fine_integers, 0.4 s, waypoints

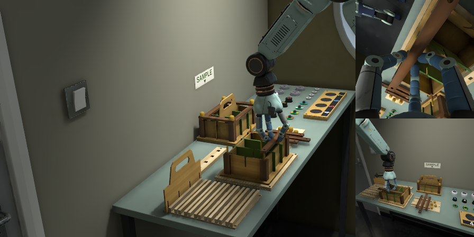R 379 -54 123, -15 3 -99, 98 -11 -15, 19, tips 0 -24 147, 12 7 146, -12 8 145. Base. Camera 14 1422 772, 40 -85 -35, -91 -40 -8
37874,-5397,12307,-22476,-20092,1322,1884,0,-2381,14689,1192,738,14553,-1231,753,14494,0,0,0

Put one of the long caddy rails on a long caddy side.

37866,-5440,11233,-22485,-20107,1303,327,0,-1426,14289,1174,54,14405,-1312,177,14391,-3,3,0
